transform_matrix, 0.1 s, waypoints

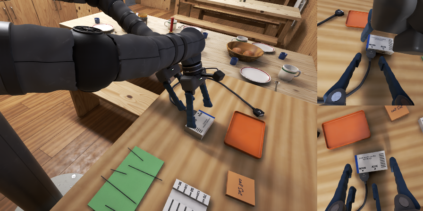R 711 -16 62, 27 -29 -92, -73 -68 0, 124. L 683 65 51, 48 -51 -71, -73 -69 0, 58. Camera 444 -425 497, 19 72 -67, 98 -19 8
right matrix: 0.623 -0.733 0.274 0.711 -0.671 -0.680 -0.295 -0.016 0.402 0.000 -0.915 0.062; gripper: 0.124
left matrix: 0.488 -0.727 0.483 0.683 -0.514 -0.687 -0.514 0.065 0.705 0.002 -0.709 0.051; gripper: 0.058

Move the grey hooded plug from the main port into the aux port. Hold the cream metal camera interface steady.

right matrix: 0.624 -0.732 0.275 0.711 -0.670 -0.682 -0.294 -0.016 0.403 -0.001 -0.915 0.062
left matrix: 0.487 -0.726 0.485 0.684 -0.514 -0.687 -0.514 0.062 0.706 0.001 -0.708 0.050
